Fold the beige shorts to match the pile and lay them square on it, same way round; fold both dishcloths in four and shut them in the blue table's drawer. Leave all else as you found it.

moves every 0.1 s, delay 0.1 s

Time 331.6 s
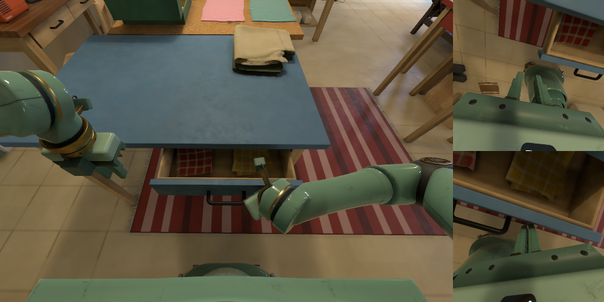C558 R526630293498589546588479543003e599580278 L437596291500600500600500501024e371544259 E500557

R501499523511508505500
R500499523511508505500 L500500500
R500500522511509505500
R500500521512509506500e498503499
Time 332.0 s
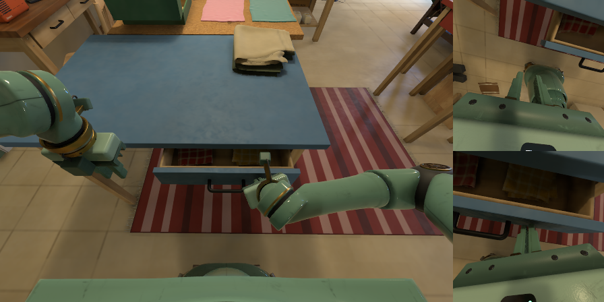C558 R526630303499580560594480528003e599582276 L437596291500600500600500501024e371545259 E500557

R500499521512508506500
R500499523511507506500
R500499524511507507500
R500499524511506508500
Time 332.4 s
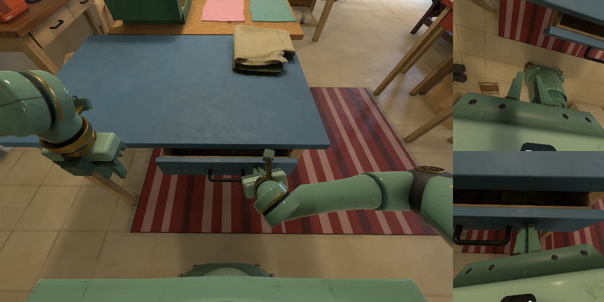C558 R526630313499568573598486514003e598583275 L437596291500600500600500501024e371545259 E500557

R501500523511506508500e499499501
R501500522511506507500e497500502
R500500521510506507500
R500500517508505506500
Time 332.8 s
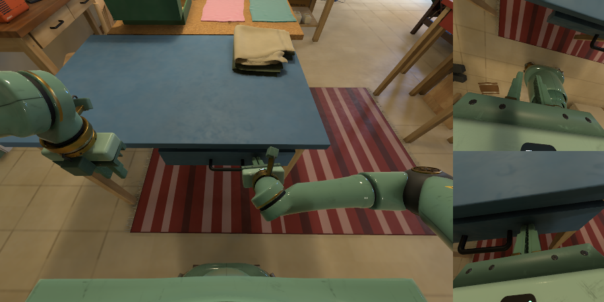C558 R526630323499555584600496503003e597584276 L437596291500600500600500501024e372545259 E500557

R500500511506503505500
R500499505
hold
hold
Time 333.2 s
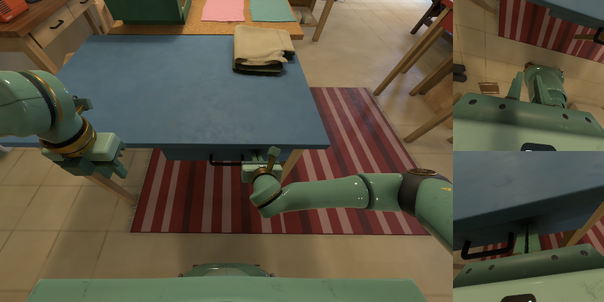C558 R526630326499550586600500501003e597585275 L437596291500600500600500501024e371545259 E500557

R500500502501500500500
R500500504
R500500506501500500500
R500500507501500500500
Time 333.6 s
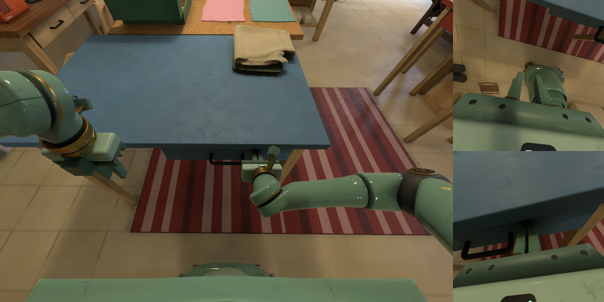C558 R526630328499549587600500500003e596585276 L437596291500600500600500501024e371545259 E500557

R500500508501500500500
R500500508502500500500
R500500506
R500499507
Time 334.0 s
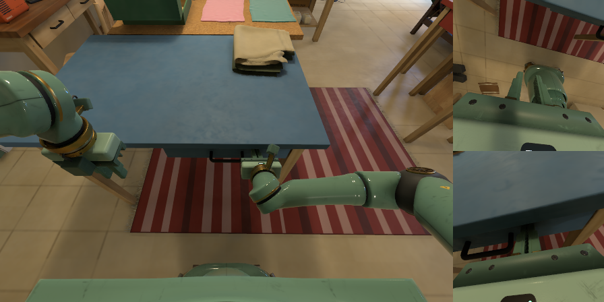C557 R526630330500547588600500500004e596585276 L437596291500600500600500501024e371545259 E500557

hold
hold
R501498500498500500540e502495503 L500500501500500500540
R502496491494500500540e505495501 L500500501500500500540
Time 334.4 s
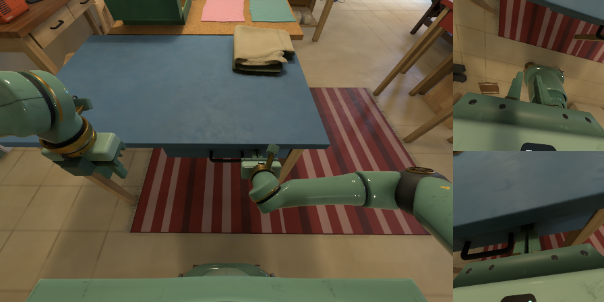C558 R526630329500549587600501500018e596584276 L437596291500600500600500501039e372545259 E500557

R505492478490500499540e510497496 L500500500500500500540
R506489469488500499536e512499493 L500499499500500500516
R505490475486500500500 L500499499
R505493484485500500500
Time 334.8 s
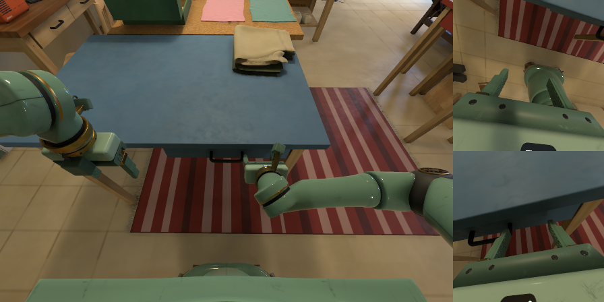C558 R528626319500563577600500500080e600583275 L437596291500600500600500501080e371545259 E500557

R506493488484500500500
R506492488484500500500
R508490487484500500500
R509489486484500500500e508485506
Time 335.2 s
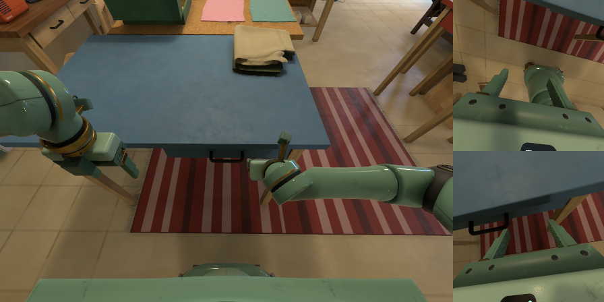C558 R531623314499578562600500500080e603580275 L437596291500600500600500501080e371545259 E500557

R510489486484500499500
R511488486484500499500
R512487485484500500500
R513486484484500500500
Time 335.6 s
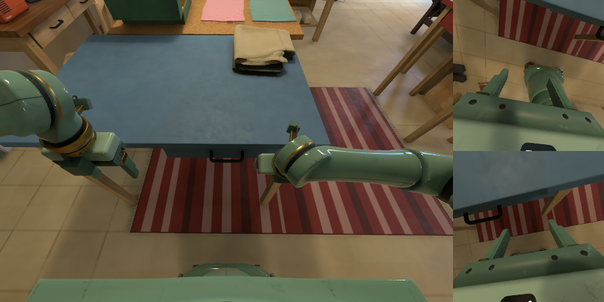C558 R536618308500592540600500500080e608571277 L437596291500600500600500501080e371544259 E500557

R513486484484500500500
R513486484484500500500
R511488486487500499500
R508491490490500499500
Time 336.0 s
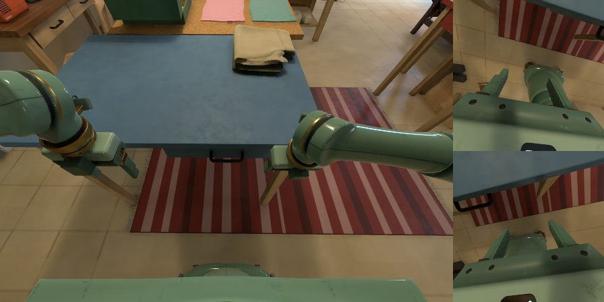C558 R542612301500598519600500501080e612563278 L437596291500600500600500501080e371545259 E500557

R504495495
hold
hold
hold
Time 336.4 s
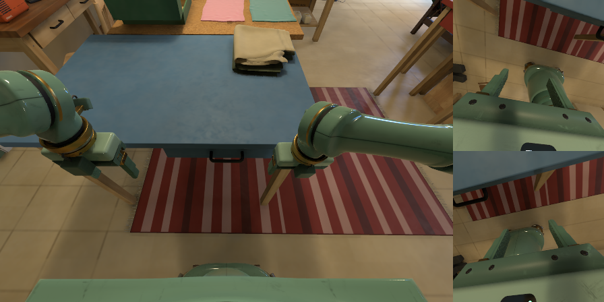C558 R543611300500599514600500501080e613562278 L437596291500600500600500501080e371545259 E500557

hold
hold
hold
hold
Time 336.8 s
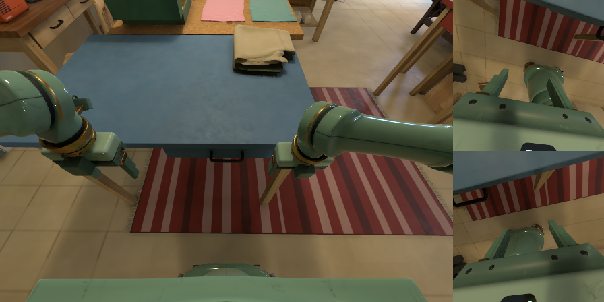C558 R543611300500599514600500501080e613562278 L437596291500600500600500501080e371544259 E500557

hold
hold
hold
hold
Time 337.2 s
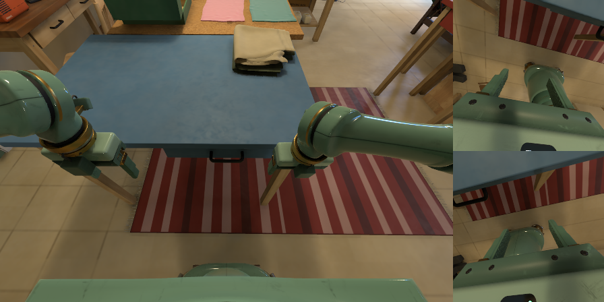C558 R543611300500599514600500501080e613562278 L437596291500600500600500501080e371544259 E500557

done
